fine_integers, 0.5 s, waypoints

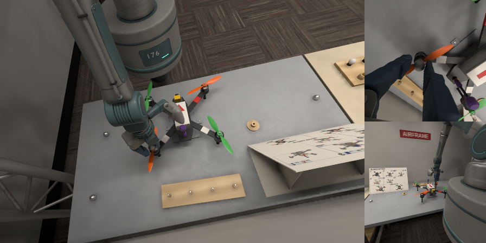R 533 -179 115, 0 -1 -100, -22 98 -1, 31. Base. Camera 790 -118 684, -45 10 -89, 45 89 -12
53267,-17896,11462,-3418,31207,-94,3142,0,0,0

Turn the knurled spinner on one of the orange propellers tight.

52209,-19052,11456,-20328,24008,-59,3142,31,37,1
